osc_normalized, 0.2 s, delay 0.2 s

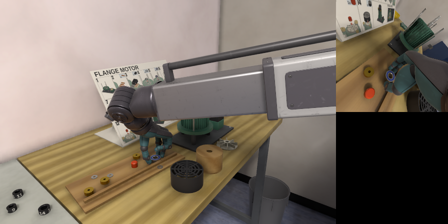R 698 60 842, 0 1 -100, -1 -100 -1, 35, tips 15 21 122, 23 72 123, 6 71 123, -9 32 78, -18 32 70. Base. Camera 296 500 1194, 58 -74 -33, -80 -60 -4

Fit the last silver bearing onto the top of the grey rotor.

[0.000, 0.000, 0.000, 0.000, 0.000, 0.000, 0.70, 0.000, 0.002, -0.005, 0.000, -0.020, 0.000, 0.003, -0.002, 0.001, 0.000, 0.000, 0.000, 0.000, 0.000, 0.000, 0.000, 0.000, 0.000]
